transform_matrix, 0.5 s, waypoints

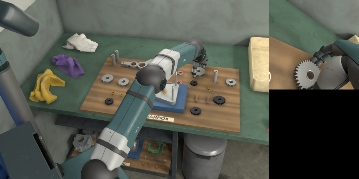R 762 311 26, 0 3 -100, 94 34 1, 69, tips 15 2 125, 24 86 125, 7 85 125. Base. Camera -69 -478 930, 37 64 -67, 83 -55 -7
matrix: -0.345 0.939 0.000 0.762 0.938 0.345 0.035 0.311 0.033 0.012 -0.999 0.026; gripper: 0.069; thumb: 0.015 0.002 0.125; index: 0.024 0.086 0.125; middle: 0.007 0.085 0.125
base: 0.000 0.000 0.000

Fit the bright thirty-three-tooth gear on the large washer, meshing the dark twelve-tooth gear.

matrix: -0.344 0.939 -0.007 0.760 0.938 0.344 0.033 0.311 0.034 0.005 -0.999 0.029; gripper: 0.050; thumb: 0.015 0.013 0.125; index: 0.023 0.079 0.125; middle: 0.007 0.079 0.124
base: 0.000 0.000 0.001
